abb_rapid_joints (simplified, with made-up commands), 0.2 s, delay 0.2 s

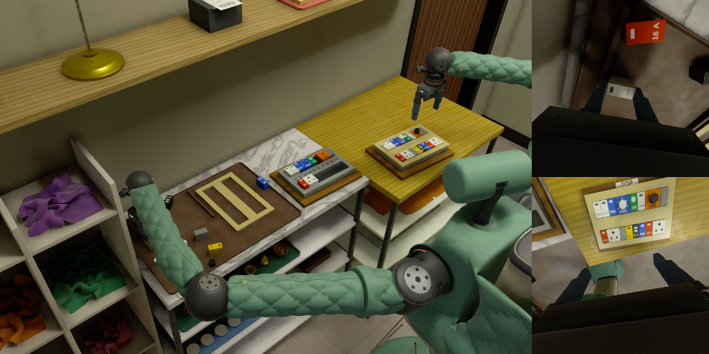R joints 149 66 -120 124 -59 99 -126, 539 -346 1106, 0 0 -100, 0 -100 0, 110. L joints 113 66 -115 78 -80 88 23, 812 682 879, 0 0 -100, 25 -97 0, 46. Torso joints 468. Base. Camera -345 1019 2130, 61 -44 -67, -58 -81 0
T_ROB_R: MoveAbsJ [149.0,66.0,-120.5,123.5,-58.5,98.6,-126.4], v10, fine, tool0;
T_ROB_R: g_MoveTo 110.0;
T_ROB_L: MoveAbsJ [113.4,66.2,-115.4,77.6,-80.4,87.8,23.4], v10, fine, tool0;
T_ROB_L: g_MoveTo 45.9;
Set_torso [468.3];
Set_base [0.0,0.0,0.0];

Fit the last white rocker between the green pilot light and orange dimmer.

T_ROB_L: MoveAbsJ [113.8,66.1,-115.1,77.3,-80.2,88.5,23.2], v40, fine, tool0;
T_ROB_L: g_MoveTo 33.7;
